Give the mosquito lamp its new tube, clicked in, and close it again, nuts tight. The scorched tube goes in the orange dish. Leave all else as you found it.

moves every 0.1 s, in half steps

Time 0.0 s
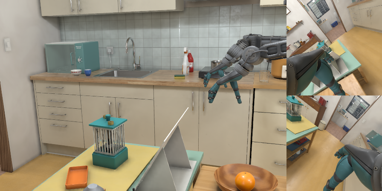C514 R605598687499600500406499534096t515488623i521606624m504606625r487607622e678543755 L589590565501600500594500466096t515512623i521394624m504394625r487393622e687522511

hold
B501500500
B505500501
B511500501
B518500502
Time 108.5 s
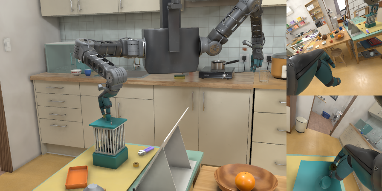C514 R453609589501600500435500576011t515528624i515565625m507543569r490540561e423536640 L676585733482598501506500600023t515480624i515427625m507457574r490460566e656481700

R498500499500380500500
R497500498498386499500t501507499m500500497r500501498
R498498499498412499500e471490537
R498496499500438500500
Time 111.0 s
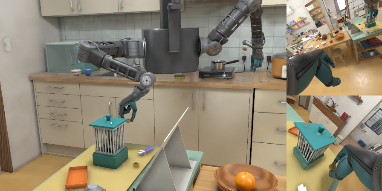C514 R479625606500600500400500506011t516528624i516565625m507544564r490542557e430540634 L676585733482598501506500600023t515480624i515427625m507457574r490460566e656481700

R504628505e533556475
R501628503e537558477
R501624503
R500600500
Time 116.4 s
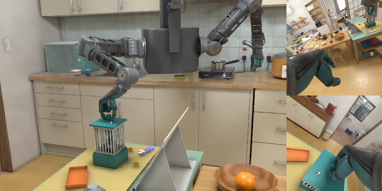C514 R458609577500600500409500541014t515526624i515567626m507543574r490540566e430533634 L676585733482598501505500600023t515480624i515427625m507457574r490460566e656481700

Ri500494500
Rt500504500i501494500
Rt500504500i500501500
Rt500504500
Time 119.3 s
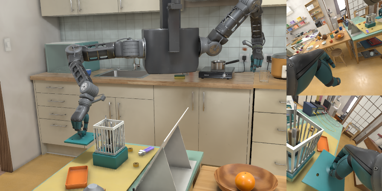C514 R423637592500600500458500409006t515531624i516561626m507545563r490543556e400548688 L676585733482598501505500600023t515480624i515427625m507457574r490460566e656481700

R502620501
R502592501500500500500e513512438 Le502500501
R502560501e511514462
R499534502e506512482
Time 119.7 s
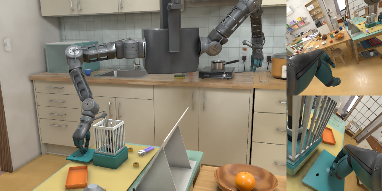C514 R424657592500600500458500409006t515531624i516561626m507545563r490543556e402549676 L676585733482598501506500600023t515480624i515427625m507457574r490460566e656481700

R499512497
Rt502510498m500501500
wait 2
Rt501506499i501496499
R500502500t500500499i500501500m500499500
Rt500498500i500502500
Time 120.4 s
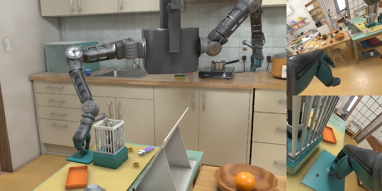C514 R423658592500600500458500409009t515529624i516560625m507545563r490543556e403550675 L676585733482598501505500600023t515480624i515427625m507457574r490460566e656481700

Rt500496500i499504500
Rt500490500i499513500m500500502r500499502
R500490500t500484500i499518500m500497504r500499505
R500444500t500489500m499499508r500499505
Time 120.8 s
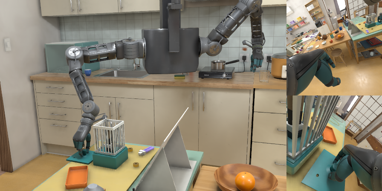C514 R423658592500600500458500409024t515519624i515572626m507544565r490542558e403550675 L676585733482598501505500600023t515480624i515427625m507457574r490460566e656481700

R498392499t500495500m499499507r500499506
R498364499m500501506r500499505
R498360499m500501504r500499504
R503360499501502498500r500499503
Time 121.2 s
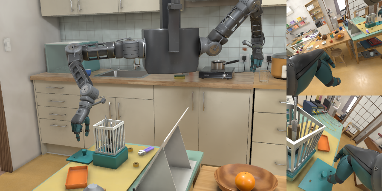C514 R423633592500600499458499409032t515514624i515579625m506543573r490541564e400546689 L676585733482598501505500600023t515480624i515427625m507457574r490460566e656481700

R508364495501508498500
R529376487502534501500r500500501
R552394475502566501500
R577428464502594501500
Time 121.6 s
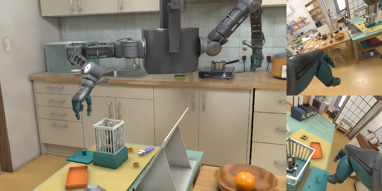C514 R428607590500600500438500422032t515514624i515579625m506544574r490540566e400544688 L676585733482598501505500600023t515480624i515427625m507457574r490460566e656481700

R587462459502610501500e546490316
R593486457501618503500e571490305
R593496457501618503500e593494320
R591504461502614504500e605488346 Le499502497
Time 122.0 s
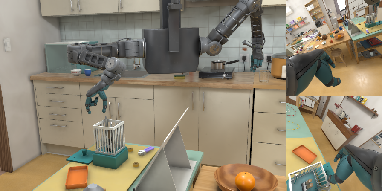C514 R446602582501600500401501490032t515514624i515579625m506544574r490540566e413543653 L676585733482598501506500600023t515480624i515427625m507457574r490460566e656481700

R581510465502604504500e607470375 Le500500500
R555520474501568503500e575472424
R523528488499532502500e539484465
R503526499e513492489
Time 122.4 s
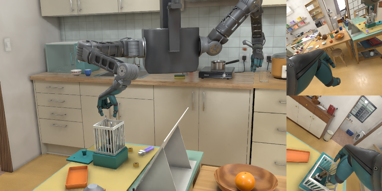C514 R458606576500600500408500540032t515514624i515579625m506544574r490540566e428538635 L677585732482598501506500600023t515480624i515427625m507457574r490460566e656480700

R500510500500502500500
hold
hold
hold
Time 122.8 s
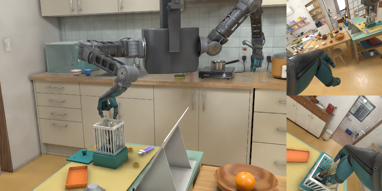C514 R458607576500600500409500541032t515514624i515579625m506544574r490540566e429538634 L676585733482598501505500600023t515480624i515427625m507457574r490460566e656481700

Rt500497501i501504501m500500504
Rt500489501i503513501m499503522
Rt500481500i505517500m499525542
Rt500478498i506521498m500549543
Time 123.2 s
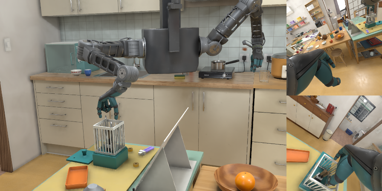C514 R458607576500600500409500541051t515504625i518592626m505548599r490540566e429538634 L676585733482598501505500600023t515480624i515427625m507457574r490460566e656481700

Ri506514498m501557527
Rt500492498m501536508
Rm501518500
hold
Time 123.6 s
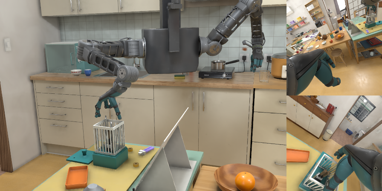C514 R458607576500600500409500541096t515488623i524606624m506603625r490540566e429538634 L676585733482598501505500600023t515480624i515427625m507457574r490460566e656481700

hold
hold
Ri498503499m498504500
Rt500495498i498502499m498506499
Ri499502499m498506499
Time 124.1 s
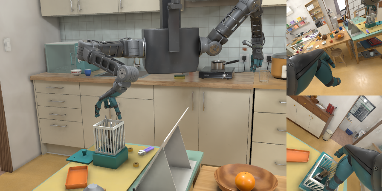C514 R458607576500600500409500541096t515487623i522607624m505609625r490540566e429538634 L676585733482598501505500600023t515480624i515427625m507457574r490460566e656481700

Ri500502499m499506498
Rt499497499i500502499m500506498
Rm500505498
Rt500498499m500503499
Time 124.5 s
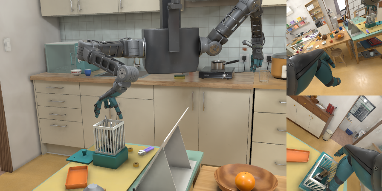C514 R458607576500600500409500541096t514482621i522604625m504616622r490540566e429538634 L676585733482598501505500600023t515480624i515427625m507457574r490460566e656481700

Rt500498499i500502499m500502500
hold
Rm500501500
Ri500503499m500502500
Ri500503499
hold
Rm500502500
Ri501502499
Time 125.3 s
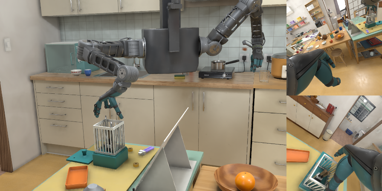C514 R458607576500600500409500541096t514480620i522603625m504622622r490540566e429538634 L676585733482598501505500600023t515480624i515427625m507457574r490460566e656481700

Rm500502500
hold
Ri500503499
Ri500503499
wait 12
R494530499e504496498
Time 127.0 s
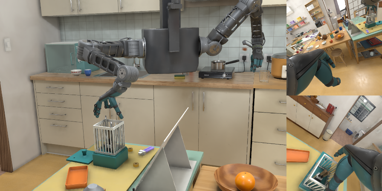C514 R458607576500600500409500541096t514480620i522602626m504623622r490540566e429538634 L676585733482598501505500600023t515480624i515427625m507457574r490460566e656481700

R488556500e505502496
R490552501e505508496
R497528501500498500500
R501510498
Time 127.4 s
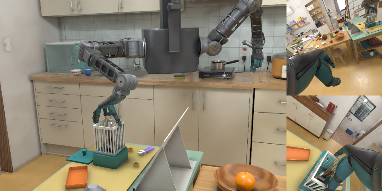C514 R456616576500600501409500541096t514480620i522603625m504623622r490540566e430539634 L676585733482598501505500600023t515480624i515427625m507457574r490460566e656481700

Ri500502499
hold
Ri500502499
Rt501513505i502500500m502478503
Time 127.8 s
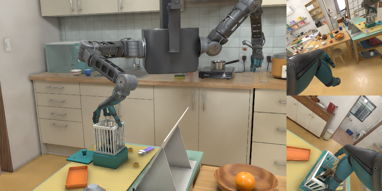C514 R456616576500600500409500540096t514480620i522604625m504622622r490540566e430539633 L676585733482598501505500600023t515480624i515427625m507457574r490460566e656481700

R506504497
R511506497498500499500t501506503
R508506498m500494500
Rt500506502i500496501m500498500
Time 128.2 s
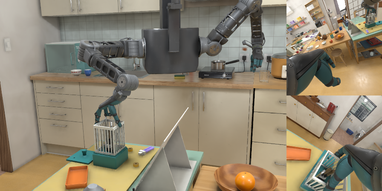C514 R457616576500600500409500541096t515485622i523606624m506603625r490540566e431539633 L676585733482598501506500600023t515480624i515427625m507457574r490460566e656481700

R505506499500500500500t500512504i500494502m500496501r500500498
Rt501518505i500491503m500493501r500500497
Ri500490503m500491501r500500497
R502506501r500500497
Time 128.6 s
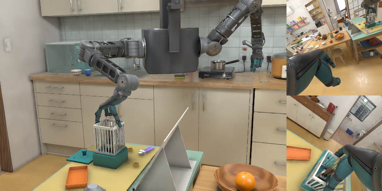C514 R457616576500600500409500541096t514487623i523606624m506604625r490540563e431539633 L676585733482598501505500600023t515480624i515427625m507457574r490460566e656481700

Rr500500497
Rr500500497
R503504499
R503496499r500501497
